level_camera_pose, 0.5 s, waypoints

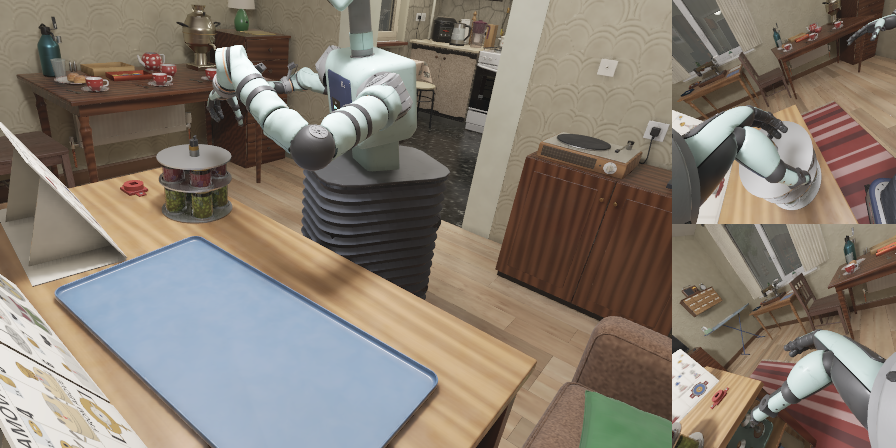R -263 384 1735, -46 29 -84, -85 11 51, 81, tips 13 -10 103, 18 89 104, 3 90 105. L -251 334 1212, 22 92 34, 84 0 -55, 60, tips 12 -3 105, 18 -75 105, 3 -76 105. Base. Camera 607, 4 45 89, 100 -8 0
R434596684454529416415511551081t500500500i500500500m500500500 L437584553522592534584500445060t500500500i500500500m500500500 B500500500

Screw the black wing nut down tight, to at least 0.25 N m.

L438583553523591535584499446060m500501500
